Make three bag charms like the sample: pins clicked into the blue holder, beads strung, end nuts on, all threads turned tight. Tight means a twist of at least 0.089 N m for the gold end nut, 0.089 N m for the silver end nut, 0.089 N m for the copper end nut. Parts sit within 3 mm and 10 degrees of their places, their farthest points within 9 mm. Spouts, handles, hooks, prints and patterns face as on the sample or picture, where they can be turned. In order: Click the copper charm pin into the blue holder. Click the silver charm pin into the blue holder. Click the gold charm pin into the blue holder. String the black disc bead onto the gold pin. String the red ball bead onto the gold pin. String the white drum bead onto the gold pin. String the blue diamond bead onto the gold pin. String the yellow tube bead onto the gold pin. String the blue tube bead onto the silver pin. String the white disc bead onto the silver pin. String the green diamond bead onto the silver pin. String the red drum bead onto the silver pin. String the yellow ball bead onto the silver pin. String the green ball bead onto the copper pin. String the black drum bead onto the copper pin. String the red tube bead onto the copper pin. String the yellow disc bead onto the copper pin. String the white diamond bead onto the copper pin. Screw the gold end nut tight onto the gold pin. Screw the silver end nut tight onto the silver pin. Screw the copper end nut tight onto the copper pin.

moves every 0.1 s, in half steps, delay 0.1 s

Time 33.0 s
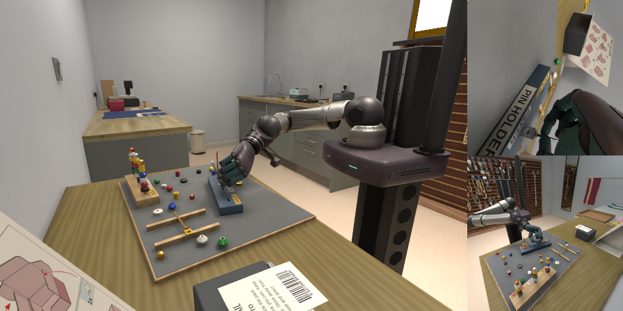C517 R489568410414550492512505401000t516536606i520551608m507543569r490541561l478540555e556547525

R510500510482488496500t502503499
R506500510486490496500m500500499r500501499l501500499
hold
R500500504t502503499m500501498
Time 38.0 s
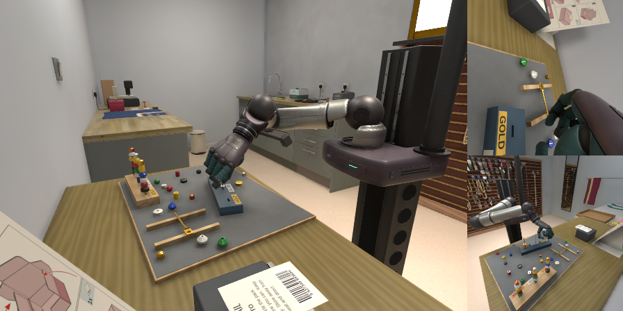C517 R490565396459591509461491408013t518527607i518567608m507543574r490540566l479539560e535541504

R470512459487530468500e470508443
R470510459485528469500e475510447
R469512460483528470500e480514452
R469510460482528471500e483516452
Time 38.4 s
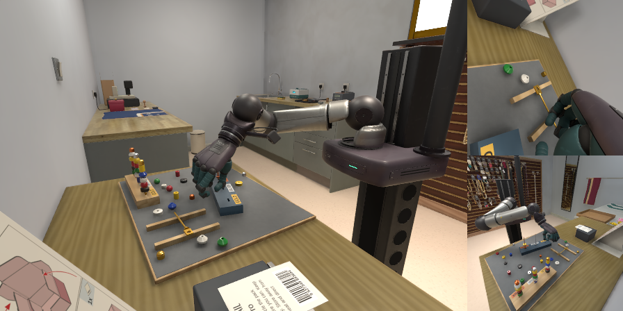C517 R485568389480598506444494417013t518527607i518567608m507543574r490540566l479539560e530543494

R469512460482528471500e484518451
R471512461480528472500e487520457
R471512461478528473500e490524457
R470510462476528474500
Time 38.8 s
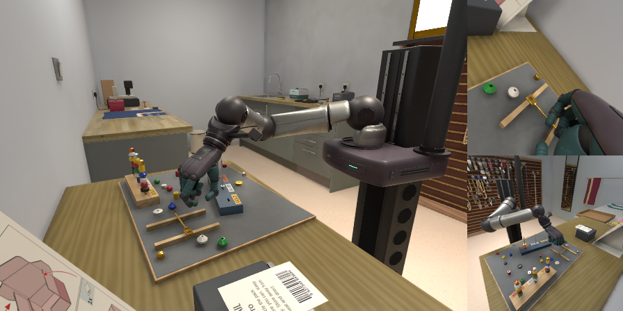C517 R480570381498600497430496429013t518527607i518567608m507543574r490540566l479539560e527545485

R470512462476528474500
R470514462475528475500
R472514463474526478500
R478516469478524480500
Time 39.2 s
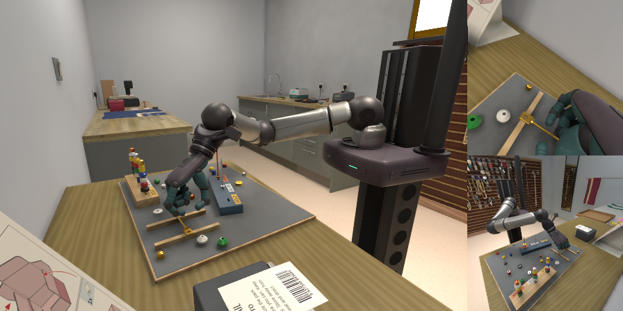C517 R475573374512598482418499442013t518527607i518567608m507543574r490540566l479539560e526549479

R487512480484516488500
hold
R499500498
hold
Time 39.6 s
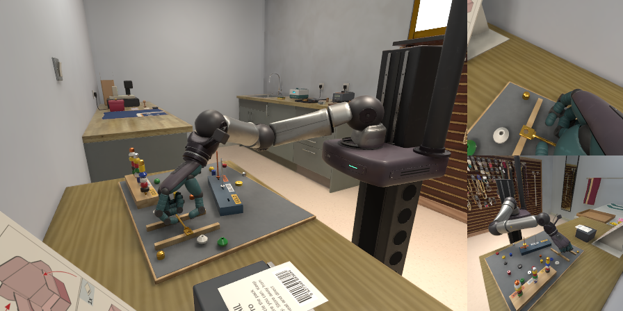C517 R473575370517595472414500450013t518527607i518567608m507543574r490540566l479539560e526552476

hold
Re497488504
Re493462513
Re490430524
Re490406526
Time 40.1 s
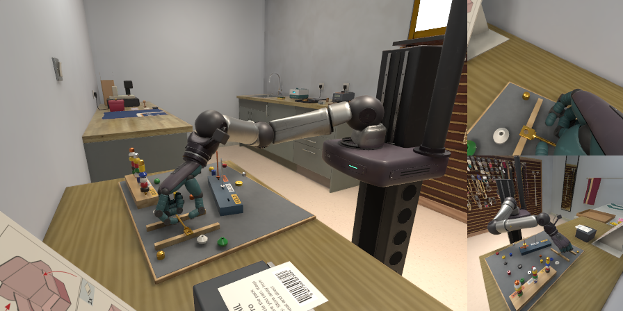C517 R472575370516595472414500450013t518527607i518567608m507543574r490540566l479539560e525550477

Re492398523
Re494398515
hold
hold
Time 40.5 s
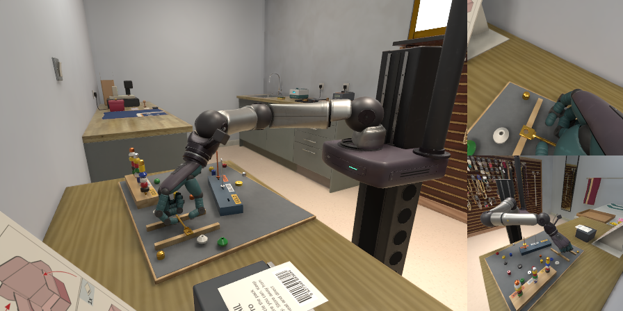C517 R472575370516595472414500450013t518527607i518567608m507543574r490540566l479539560e524534481

hold
hold
R501498502
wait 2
R501512502t500505500i500495500
R500524500
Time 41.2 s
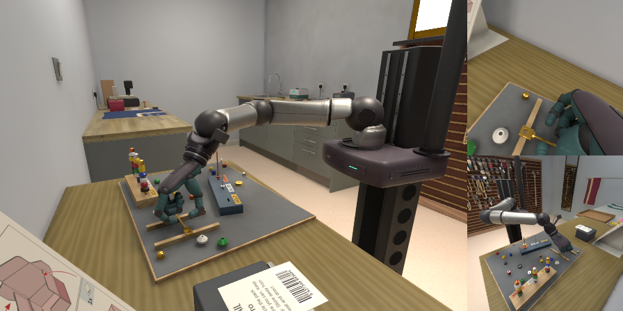C517 R472575370516595472414500450013t518527607i518567608m507543574r490540566l479539560e524530481

R500526500i500495500
R500518500i501495500
R503508501t500501500i501495500
Rt500498500i501495500
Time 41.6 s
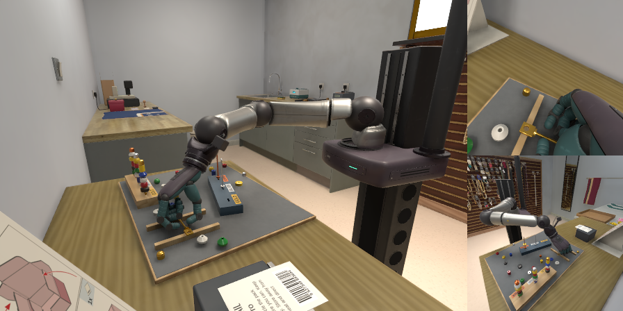C517 R472579370516595472414500450005t518532607i518561608m507543574r490540566l479539560e524531481

Rt500496500i501495500
Ri501495500
Ri500495500
Rt500503499i500499499m500500499l500500499
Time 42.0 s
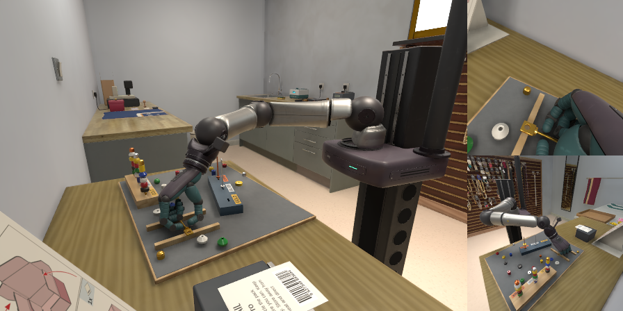C517 R472579370516595472414500450005t518529607i519555608m507543574r490540566l479539560e524531481

Rt500505500i500498500m499500500l501500500
Rt500505500i500498500
Rt500505500i500498500m500500501
Rt500505500
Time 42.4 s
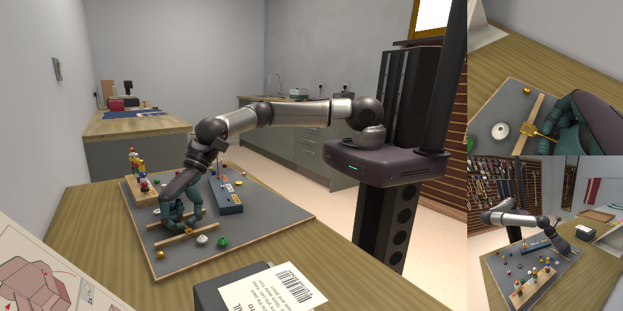C517 R472579370516595472414500450000t518533607i519552608m506543574r490540566l479539559e524531481

Rt500505500
R501496502500498500500t500504500
R501484502t500501499i500497499m500500499
R504472503504494503500t500501498i501496498m500500497r500500497l500500498
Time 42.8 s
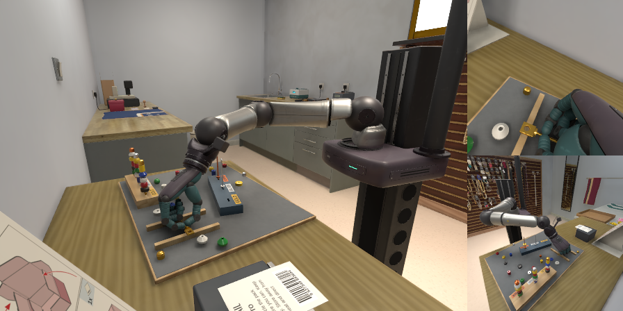C517 R472579370516595472414500449000t518537607i519552608m507543574r490540566l479539560e524531481

R508468507512484505500t500502498i501495497e499482494
R514472513520472507500m500500497r500500497l500500497
R519480517525466507500i500497498m500500497r500500497
R520484519526464510500r500501498l500500498
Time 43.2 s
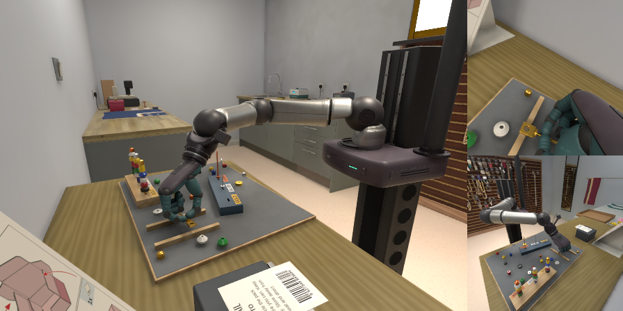C517 R473575371516596477417501445000t518537606i519550608m507543572r490540564l479539558e524528481

R520486519525464511500m500501498l500501498
R520488519526464513500t500502499r500501499e499478489
R522488520526464513500e500484491
R522488520525464516500
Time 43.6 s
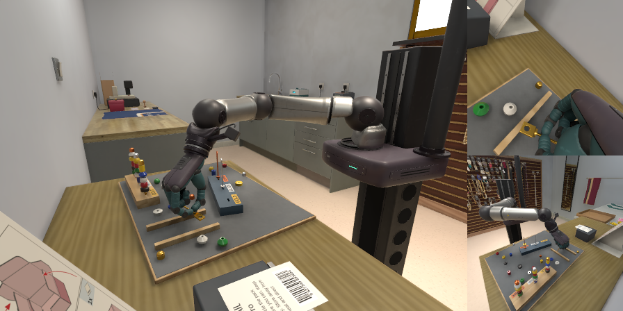C517 R476573375512599497432507427000t518537606i519550608m507544569r490541561l479540555e523524479

R522488520523464517500
R521486521521466518500
R522488520520466519500
R521488521520466519500
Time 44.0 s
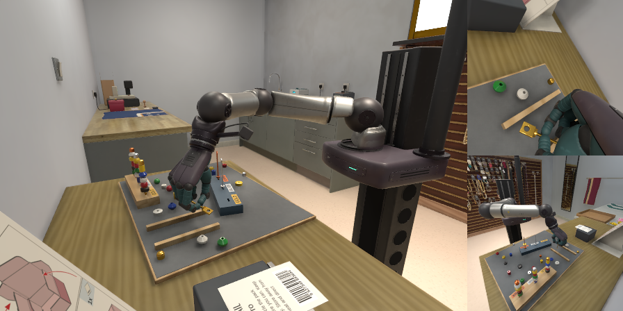C517 R479571379501599514449512415000t518537606i519550608m507544569r490541561l479540555e524520479

R522490520519466521500e505484513
R522490520517468522500
R522488520515468523500
R523488521515468523500
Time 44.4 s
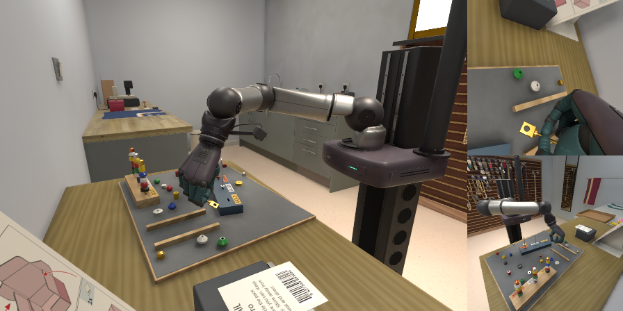C517 R482569382485596523465517408000t518537606i519550608m507544569r490541561l479540555e525516481

R522488522514468524500
R523490521512468525500e512486525
R522490520510470526500e513490532
R522490520507470526500
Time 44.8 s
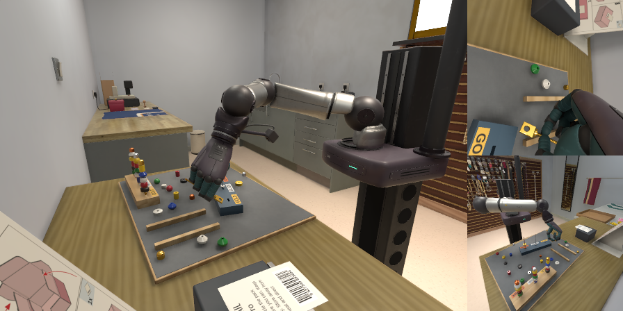C517 R485567386466590527481521404000t518537606i519550608m507544569r490541561l479540555e527512485

R522488520507470526500
R523488521506470527500
R523488521504470528500
R523490521502470529500e522500543
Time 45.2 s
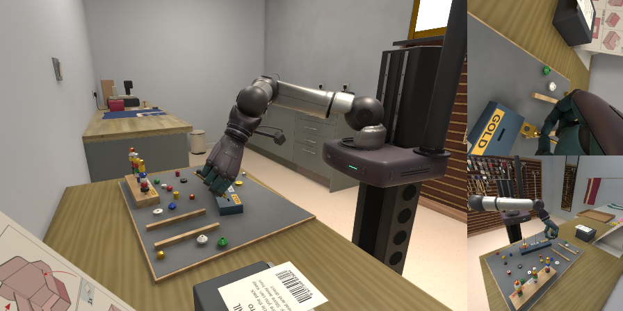C517 R488565389447582523495524403000t518537606i519550608m507544569r490541561l479540555e530510491

R523492521501470527500e523508549
R522494522499472526500
R517506518498478522500
R511516512499484514500
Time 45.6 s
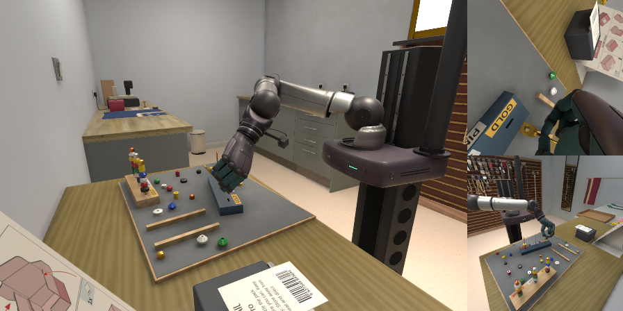C517 R491563392431572512508525404000t518537606i519550608m507544569r490541561l479540555e534510499

R507518505499492507500
hold
hold
hold
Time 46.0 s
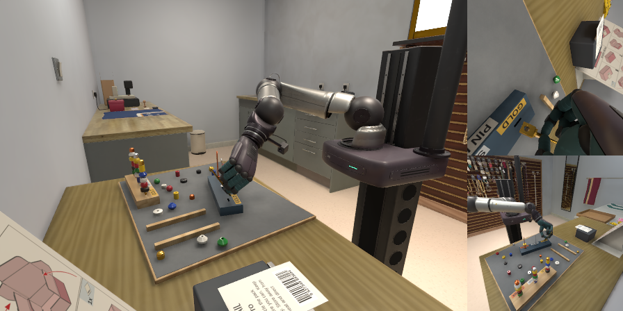C517 R492565394426567507514525404000t518537606i519550608m507544569r490541561l479540555e536512503

hold
R501506502497502502500
R500512500493502504500
R499514498492502507500
R499510494494500510500
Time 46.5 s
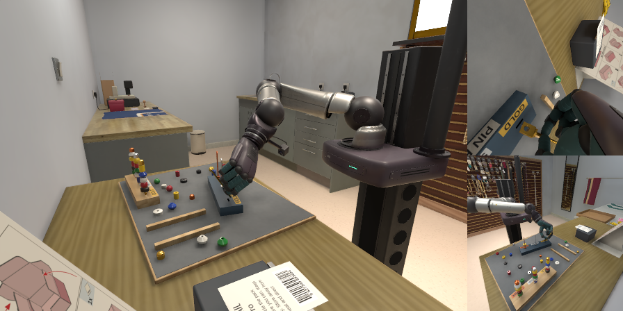C517 R492567394425566506513524404000t518537606i519550608m507544569r490541561l479540555e536514503

R501508493494496517500
R505506493492494523500
R508504498489494529500
R512502500484494529500
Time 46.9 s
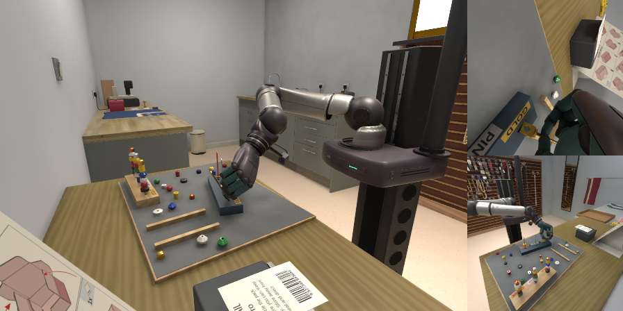C517 R492568392420560503512521403000t518536606i519550608m507544569r490541561l479540555e535519504

R513500507479494521500
R515500510476492506500
R513500511476490498500
R511500512477490497500
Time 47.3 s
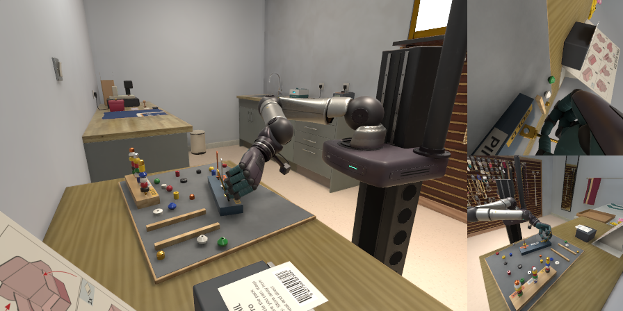C517 R493568393413549494514511402000t517536606i519550608m507544569r490541561l479540555e539530510

R509500511482490496500
R506500510486492496500t501503499i501496497m500500499
R502500508492494498500r499500499
Rm500500498l500500499
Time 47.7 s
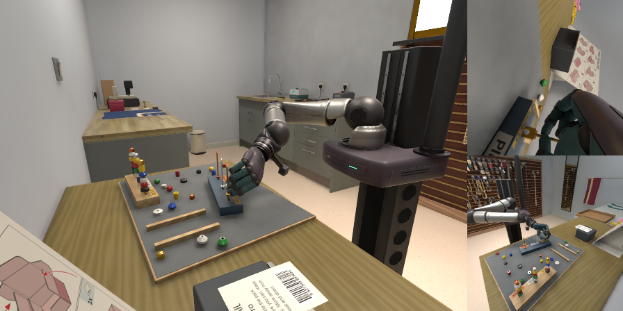C517 R495568394415549483520499402000t517536606i519550608m507544568r490541561l479540555e545535517

hold
Rr500501499
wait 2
R503504501
R503508501
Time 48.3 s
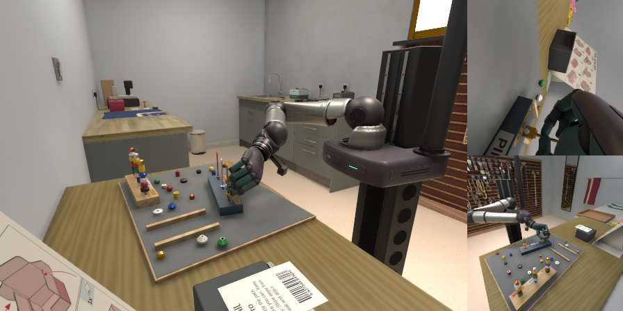C517 R495568394415549481521497402000t517536606i519550608m507544567r490542559l478540554e546535518

R503510501
R501512502
R501514502
R501514502
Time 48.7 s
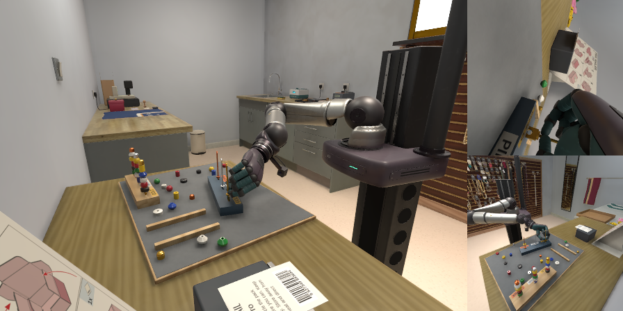C517 R495569395415549481521497402000t517536606i519550608m507544567r490542559l478540554e546536518

R503516501
R503516501
R502518499
R500520500
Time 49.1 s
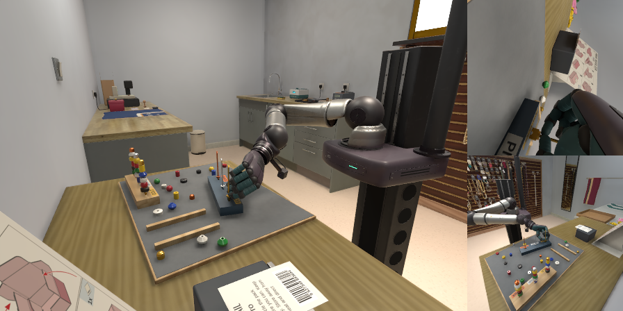C517 R495570395415549480521497402000t517536606i519551607m507544567r490542559l478540554e546538518

hold
R498518501
hold
hold
R500506500
